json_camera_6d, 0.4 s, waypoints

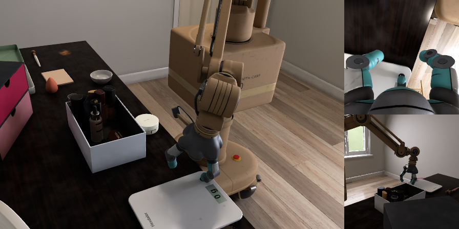R 52 120 827, -22 71 66, 96 3 28, 78, tips 0 -51 120, 43 25 120, -42 24 118. Camera 588, 5 -84 -54
{"arm": {"position": [0.052, 0.120, 0.827], "rotation": [-0.182, -0.699, 0.692, 0.959, 0.030, 0.282], "gripper": 0.078, "thumb": [0.000, -0.051, 0.120], "index": [0.043, 0.025, 0.120], "middle": [-0.042, 0.024, 0.118]}}

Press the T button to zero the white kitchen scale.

{"arm": {"position": [0.049, 0.111, 0.823], "rotation": [-0.182, -0.710, 0.681, 0.957, 0.033, 0.289], "gripper": 0.071, "thumb": [0.000, -0.045, 0.120], "index": [0.038, 0.022, 0.120], "middle": [-0.038, 0.022, 0.120]}}
